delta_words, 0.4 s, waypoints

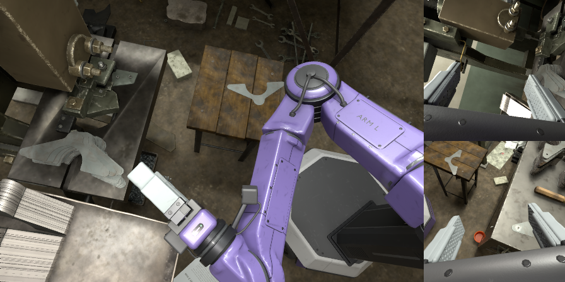R 698 445 739, -75 66 0, -29 -33 90, 94. L -61 441 81, -74 2 67, 10 99 8, 94. Camera 1339, 8 95 31, 100 -8 0

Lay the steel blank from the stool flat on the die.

R right 0 L right 9 down 21 away 6 tipaway 7 cw 1 tipright 11
